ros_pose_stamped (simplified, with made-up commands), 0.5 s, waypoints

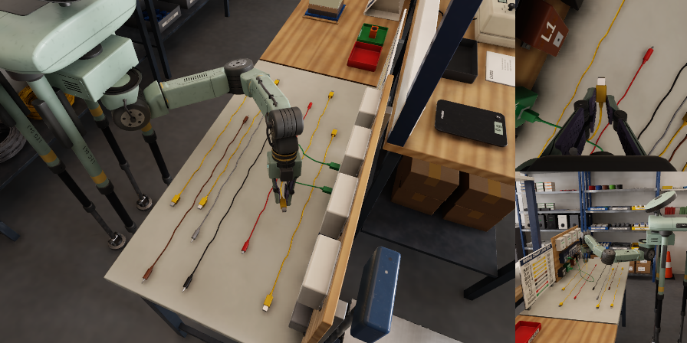R 759 -63 903, 10 -18 -98, -88 -48 0, 16. Base. Camera 882 -548 1664, -23 56 -79, 92 38 0
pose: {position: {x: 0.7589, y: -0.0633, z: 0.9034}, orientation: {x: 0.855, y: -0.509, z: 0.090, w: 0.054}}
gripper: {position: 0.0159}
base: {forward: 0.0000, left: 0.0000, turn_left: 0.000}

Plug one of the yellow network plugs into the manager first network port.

pose: {position: {x: 0.7742, y: -0.0167, z: 0.9557}, orientation: {x: 0.963, y: -0.249, z: 0.102, w: 0.027}}
gripper: {position: 0.0000}
